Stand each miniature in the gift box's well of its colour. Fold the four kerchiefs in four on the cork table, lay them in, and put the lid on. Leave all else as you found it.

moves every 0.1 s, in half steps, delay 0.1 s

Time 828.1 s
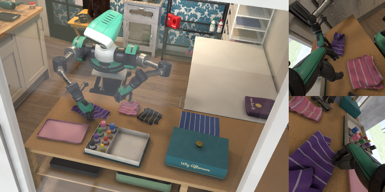C536 R432792591497600504585504447000t515540626i525550626m506552627r490540563l479539557e373748674 L485768607503600500600497502050t515486624i523421625m506421625r490460566l479461559e552745670

Ri497493497r500500497l500500498
Rt501520492i497492497m499490495r500500497l500500498
R500498500t502523490i497491496m499489494r500500497l500500498
R501494502t502524490l500501498
R501486502r500501498l500501498e499486502
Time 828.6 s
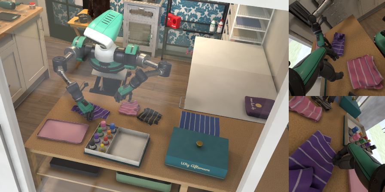C536 R432792591497600504585505447000t516541625i524546624m508551626r491540559l479539553e373748674 L485768606503600500600497502050t515486624i523421625m506421625r490460566l479461559e552745670

R501480504
R499474504l500501499
R500474506r499501499l500501499
R498470507
R498470509r499501499l500501499
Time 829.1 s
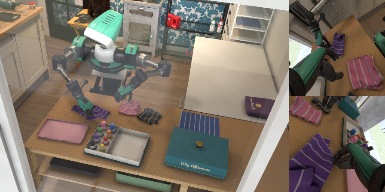C536 R432787592497600504585504447000t516541625i524547624m509551626r490541557l478541551e372745674 L485767606503600500600497502050t515486624i523421625m506421625r490460566l479461559e552745670

R498474509r500502499
R500482506
hold
hold
hold
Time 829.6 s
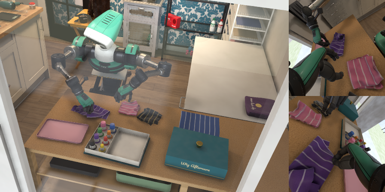C536 R432783593497600504585504447000t516541625i524547624m509551626r490543556l478542551e371743675 L485768606503600500600497502050t515486624i523421625m506421625r490460566l479461559e552745670

hold
R500488506500504500500 L499500496500504500500
R501478512498506499500 L495500489500508500500
R501468518498506499500 L491502484500510500500
R500468523498508499500 L486504481500512500500
R501466527498508499500 L484506480500512500500
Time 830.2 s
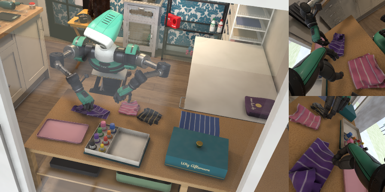C536 R432779596498600503583503444000t516541625i524547624m509551626r490543556l478542551e368741676 L484768604503600500600497497050t515486624i523421625m506421625r490460566l479461559e550745667

R502466531497508497500e466474520 L482506480500512500500
R503468534497508497500 L483506482499512498500
R504470536498510499500 L483508484499512498500
R504474538499512498500 L481508484500512500500
R507478542499514498500 L479508485500510500500
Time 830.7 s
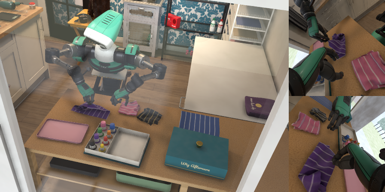C536 R433771603499600500578500437000t516541625i524547624m509551626r490543556l478542551e360735681 L480770599504600500599496486050t515486624i523421625m506421625r490460566l479461559e542745662

R507480546500516500500 L475508486500508500500
R508480550500518500500 L473510487499508498500
R509480554500518500500e476466527 L472510489499508498500
R509482556502518499500 L470512490500508500500
R510486557502518499500 L469512492500506500500
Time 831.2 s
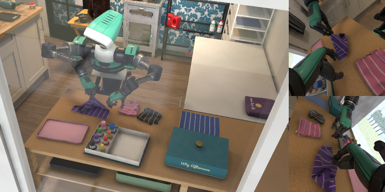C536 R435766615500600499568500427000t516541625i524547624m509551626r490543556l478542551e353729687 L473772596505600500597496478050t515486624i523421625m506421625r490460566l479461559e535745657

R509490554502516499500 L471512492502506499500
R507492546500512500500 L476508494
R506492536501508502500 L481506497500504500500
R504496522501506502500 L489504499
hold
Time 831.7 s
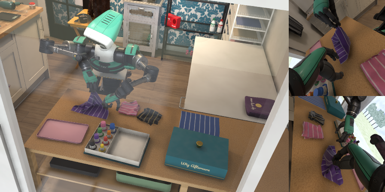C536 R436764627500600500559500419000t516541625i524547624m509551626r490543556l478542551e350724692 L467775594505600501596496474050t515486624i523421625m506421625r490460566l479461559e529745654

hold
hold
hold
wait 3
L494502502
L487508504e498496501
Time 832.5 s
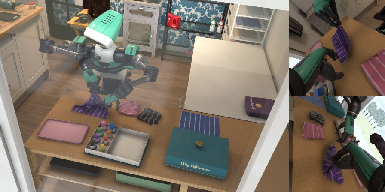C536 R436764627500600500558500419000t516541625i524547624m509551626r490543556l478542551e350723692 L467775594505600500596496474050t515486624i523421625m506421625r490460566l479461559e528746654

L479514506
L475516507
L473520507
L471518508
L472518506
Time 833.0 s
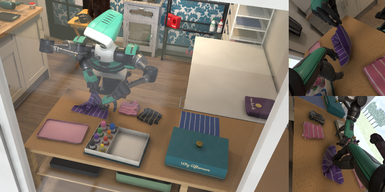C536 R436764627500600500558500419000t516541625i524547624m509551626r490543556l478542551e350723692 L462779595505600500596496474050t515486624i523421625m506421625r490460566l479461559e527746653

L472518506
L475520507
L475522507
L477524506
L479526506
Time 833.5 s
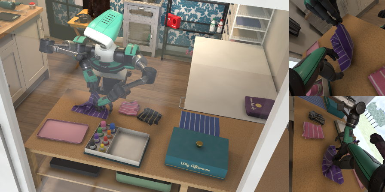C536 R436764627500600500558500419000t516541625i524547624m509551626r490543556l478542551e350723692 L455784597505600500596496474050t515486624i523421625m506421625r490460566l479461559e525748652

L485524504
L490524503
L492518502
L494512502
L498506501
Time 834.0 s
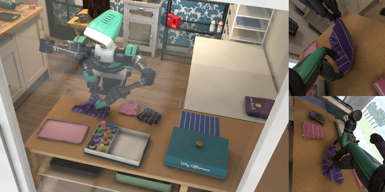C536 R436764627500600500558500419000t516541625i524547624m509551626r490543556l478542551e350723692 L451790598504600500596496474050t515486624i523421625m506421625r490460566l479461559e524751652

L500502500
hold
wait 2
L497500503
L493502504
Le500494500
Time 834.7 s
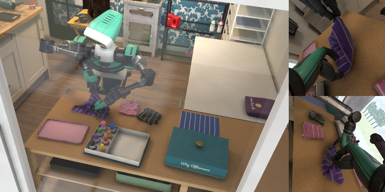C536 R436764627500600500558500419000t516541625i524547624m509551626r490543556l478542551e350723692 L451791598504600500596496474050t515486624i523421625m506421625r490460566l479461559e524752652

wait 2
L501498502
hold
L500500500
L500504500
hold
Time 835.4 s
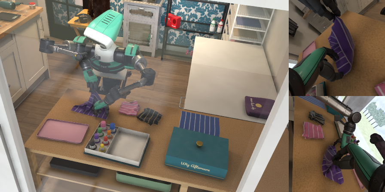C536 R436764627500600500558500419000t516541625i524547624m509551626r490543556l478542551e350723692 L450791598504600500596496474050t515486624i523421625m506421625r490460566l479461559e524751652

L501502502
hold
L500500500
hold
hold
L501500502
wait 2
L500500500
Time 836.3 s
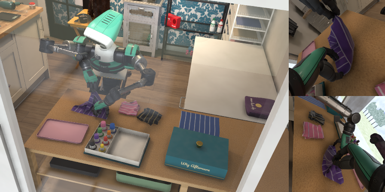C536 R436764627500600500558500419000t516541625i524547624m509551626r490543556l478542551e350723692 L450792598504600500596496474050t515486624i523421625m506421625r490460566l479461559e524751652

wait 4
L500500500
hold
hold
L502500501t500494500i500505500m500505500
L506500500t500488500i500511500m500511500
L508500498t500488500i500512500m500512500
L508500498t500499500i500501500m500501500
L508500498t500496499i500501500m500502499r500500499
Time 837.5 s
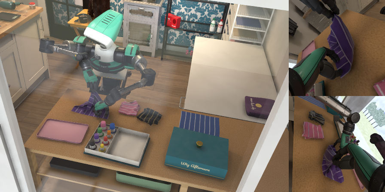C536 R436764627500600500558500419000t516541625i524547624m509551626r490543556l478542551e350723692 L451792598504600500596496474028t515475624i524432625m507431625r490460566l479461559e524752652

L508500500t500501500i500502500m500503500r500501500
L508500500t500497500r500501500
L506500498t500498500i500504500m500504500r500500501
L506502498t500497500m500503500
L506502498i500501500r500499500
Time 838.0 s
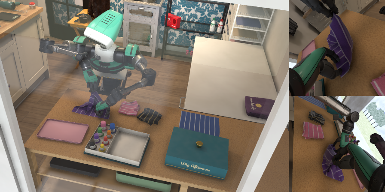C536 R436764627500600500558500419000t516541625i524547624m509551626r490543556l478542551e350723692 L453792597504600500596496474024t515473624i524434625m507434625r490460566l479461559e525752652

Lt500493499i500503499m500504499r500500498l500500498
Lt500502500i500499500m500501500r500500499l500500501
Lt500498500i500502500m500503499l501500500
Lt500502501i500499501m500500501r500500501l500500501
Lt500497500i500501500m500502500
Lt500501500i500499500m499500500
L502500499t500501500
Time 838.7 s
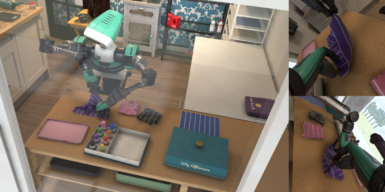C536 R436764627500600500558500419000t516541625i524547624m509551626r490543556l478542551e350723692 L453792597504600500596496474019t515470624i524436625m507436625r490460566l478461559e525752652

L502496499
L500494500
L500494500
hold
Li500501500m501500500
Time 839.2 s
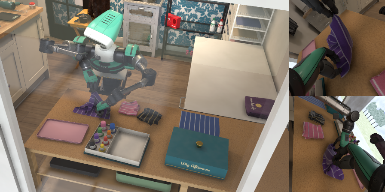C536 R436764627500600500558500419000t516541625i524547624m509551626r490543556l478542551e350723692 L454792597504600500596496474021t515471624i524435625m506435625r490460566l478461559e525752652

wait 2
L501496502500498500500t500504500i500496500m500496500
L501494504500494500500t500509500i500491500m500491500
L503496503501494502500t500514500i500486500m500486500
L503498503501494502500
L503500503501494502500
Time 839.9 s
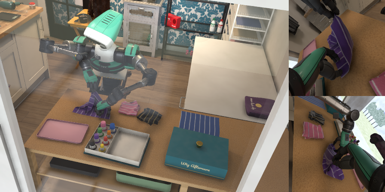C536 R436764627500600500558500419000t516541625i524547624m509551626r490543556l478542551e350723692 L454791598504600501597496476037t515479624i524427625m507427625r490460566l478461559e527751653

L503498503501494502500
L503500503501494502500
L503500503501494502500
L503500503501494502500
L502498501501494502500
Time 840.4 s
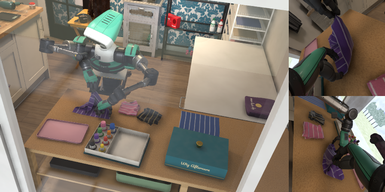C536 R436764627500600500558500419000t516541625i524547624m508551626r490543556l478542551e350723692 L454791598502600501598498482050t515486624i524421625m507421625r490460566l478461559e529752654

L501500502501496502500
hold
hold
hold
L500502500
L500504500
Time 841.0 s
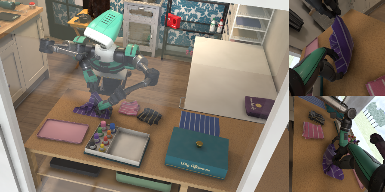C536 R436764627500600500558500419000t516541625i524547624m508551626r490543556l478542551e350723692 L455791599501600502599499484050t515486624i524421625m507421625r490460566l478461559e531752654

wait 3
L501500502
hold
L500502500
L500500500
hold
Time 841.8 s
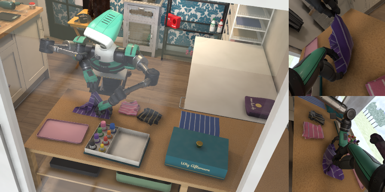C536 R436764627500600500558500419000t516541625i524547624m508551626r490543556l478542551e350723692 L455792599501600502599499484050t515486624i524421625m507421625r490460566l478461559e531753654

hold
L500500500
hold
hold
L501500502
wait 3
L500500500501500502500
L500502500499500504500m499500501
hold
L501500502501500502500
